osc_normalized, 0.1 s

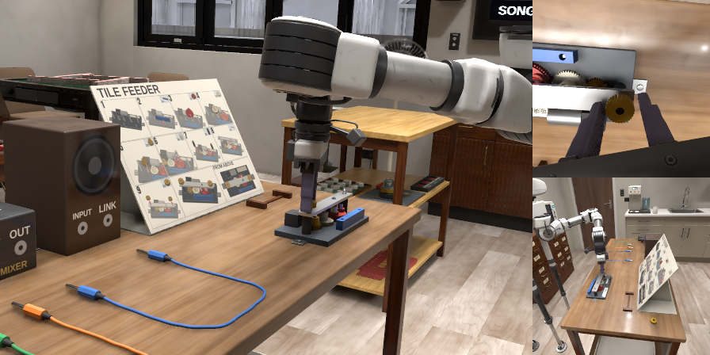R 608 -132 73, 0 1 -100, -16 99 1, 38. Base. Camera 275 961 373, 35 -91 -22, -93 -37 5

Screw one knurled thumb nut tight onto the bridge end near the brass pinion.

[0.001, -0.003, 0.000, 0.000, 0.001, 0.350, 0.31, 0.000, 0.000, 0.000]
